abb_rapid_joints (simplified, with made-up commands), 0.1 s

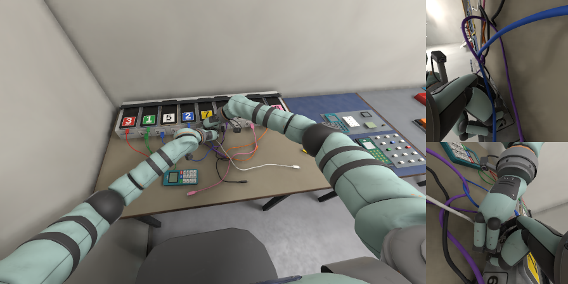R joints 67 35 -64 63 116 -52 -55, 599 -69 781, 22 7 -97, 3 100 8, 6, tips 15 25 91, 17 49 92, 6 38 53. L joints 48 11 -45 76 36 -42 -39, 587 -72 781, 75 0 -66, 0 100 0, 0, tips 17 -32 89, 16 -48 91, 5 -37 62. Torso joints 218. Base. Head -9 46. Camera 150 -12 1331, 57 -10 -81, -15 -99 2
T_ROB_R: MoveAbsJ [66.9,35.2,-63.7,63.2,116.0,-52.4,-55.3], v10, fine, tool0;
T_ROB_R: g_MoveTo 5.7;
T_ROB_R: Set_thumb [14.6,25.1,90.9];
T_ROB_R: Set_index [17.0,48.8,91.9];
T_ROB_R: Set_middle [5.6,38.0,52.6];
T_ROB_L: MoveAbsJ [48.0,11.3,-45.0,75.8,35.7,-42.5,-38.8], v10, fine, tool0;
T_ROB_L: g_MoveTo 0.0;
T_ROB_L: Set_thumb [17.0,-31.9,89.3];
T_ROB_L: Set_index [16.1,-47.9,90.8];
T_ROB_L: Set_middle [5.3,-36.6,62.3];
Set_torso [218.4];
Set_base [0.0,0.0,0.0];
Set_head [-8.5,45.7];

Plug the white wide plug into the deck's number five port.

T_ROB_R: MoveAbsJ [67.0,34.8,-63.4,62.0,116.5,-52.9,-55.9], v50, fine, tool0;
T_ROB_R: g_MoveTo 0.0;
T_ROB_R: Set_thumb [16.4,37.0,85.7];
T_ROB_R: Set_index [17.4,36.3,83.8];
T_ROB_R: Set_middle [5.6,37.5,53.0];
T_ROB_L: MoveAbsJ [49.6,11.1,-45.1,72.9,36.2,-40.8,-40.0], v150, fine, tool0;
T_ROB_L: g_MoveTo 0.6;
T_ROB_L: Set_thumb [13.7,-30.3,90.7];
T_ROB_L: Set_index [15.6,-48.0,91.8];
T_ROB_L: Set_middle [5.3,-36.7,62.1];
Set_base [0.2,0.0,0.0];
